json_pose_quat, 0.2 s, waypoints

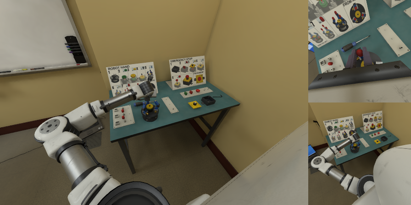R 787 -250 1019, 64 -29 -71, -41 -91 0, 19. Base. Head -26 41. Camera 245 -36 1455, 68 -33 -65, -44 -90 0
{"arm": {"position": [0.787, -0.250, 1.019], "rotation": [0.079, 0.904, -0.195, 0.372], "gripper": 0.019}, "base": [0.000, 0.000, 0.000], "head": [-0.451, 0.711]}

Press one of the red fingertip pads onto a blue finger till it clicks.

{"arm": {"position": [0.787, -0.250, 1.021], "rotation": [0.078, 0.906, -0.196, 0.368], "gripper": 0.000}, "head": [-0.448, 0.712]}
